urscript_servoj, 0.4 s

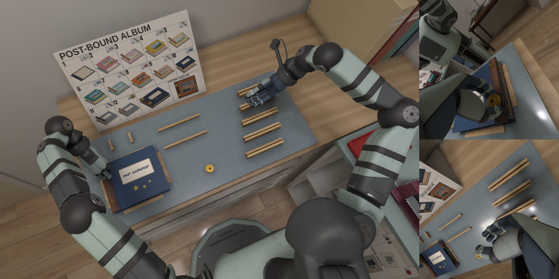R joints 122 52 76 90 69 -44 45, 508 -172 188, -1 96 -28, 16 -28 -95, 17, tips 13 24 104, 17 54 105, 3 54 105, -11 55 102. L joints 115 24 5 49 -36 -105 -132, 507 332 61, -1 0 -100, 91 42 -1, 19, tips 13 -24 104, 20 -55 105, 5 -57 105, -8 -36 47. Torso joints 638. Base. Camera 154 119 952, 33 -15 -93, -40 -92 1
servoj([2.1300, 0.9080, 1.3262, 1.5629, 1.2024, -0.7613, 0.7840]) # right
rq_move(200) # right
set_thumb([0.013, 0.024, 0.104]) # right
set_index([0.017, 0.054, 0.105]) # right
set_middle([0.003, 0.054, 0.105]) # right
set_ring([-0.011, 0.055, 0.102]) # right
servoj([2.0130, 0.4220, 0.0862, 0.8611, -0.6284, -1.8309, -2.3102]) # left
rq_move(196) # left
set_thumb([0.013, -0.024, 0.104]) # left
set_index([0.020, -0.055, 0.105]) # left
set_middle([0.005, -0.057, 0.105]) # left
set_ring([-0.008, -0.036, 0.047]) # left
set_torso([0.638])
set_base([0.000, 0.000, 0.0000])

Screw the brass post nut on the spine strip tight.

servoj([2.1304, 0.9093, 1.3268, 1.5651, 1.2026, -0.7607, 0.7847]) # right
set_index([0.018, 0.055, 0.105]) # right
servoj([2.1852, 0.5881, 0.0988, 1.1221, -0.4018, -1.4702, -1.9439]) # left
rq_move(183) # left
set_thumb([0.013, -0.022, 0.104]) # left
set_index([0.020, -0.058, 0.105]) # left
set_middle([0.005, -0.059, 0.106]) # left
set_base([0.000, 0.000, 0.0001])
